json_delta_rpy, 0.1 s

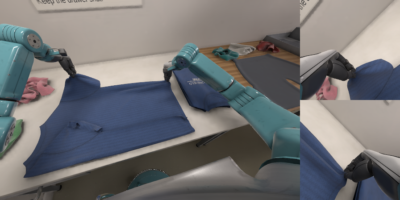R 605 -241 878, 0 0 -100, 100 0 0, 0, tips 14 38 125, 22 49 125, 5 48 126. L 691 259 945, -8 0 -100, -100 0 8, 0, tips 14 -39 125, 22 -51 126, 3 -49 126. Base. Head -15 52. Camera 174 -19 1275, 59 -16 -79, -26 -97 0

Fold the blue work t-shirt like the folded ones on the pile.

{"right": {"position": {"x": -4.4, "y": -0.5, "z": 2.7}}, "left": {"position": {"x": -12.1, "y": -0.9, "z": 7.1}, "rotation": {"roll": 0.1, "pitch": 0.9, "yaw": 0.0}}}
